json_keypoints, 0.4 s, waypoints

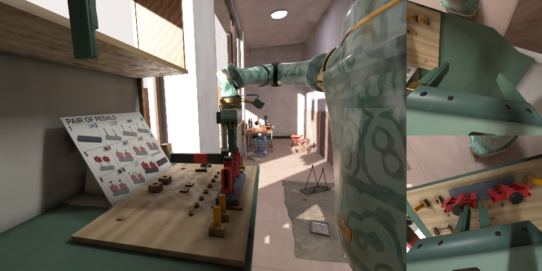R 374 -274 946, 0 0 -100, 3 100 0, 18. L 460 268 1141, 0 0 -100, 0 100 0, 110. Base. Camera 299 397 1078, 24 -96 -13, -97 -24 -5
{"right": {"points": [374.1, -274.0, 1066.1, 373.0, -293.1, 946.1, 374.2, -254.8, 946.1]}, "left": {"points": [460.0, 268.2, 1261.3, 459.9, 333.2, 1141.2, 460.0, 203.2, 1141.3]}, "base": [0.0, 0.0, 0.000]}

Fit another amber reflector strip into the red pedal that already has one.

{"right": {"points": [371.5, -329.6, 1081.4, 370.2, -348.7, 961.4, 371.7, -310.4, 961.4]}, "left": {"points": [460.0, 268.2, 1261.3, 459.9, 333.1, 1141.2, 460.0, 203.1, 1141.3]}}
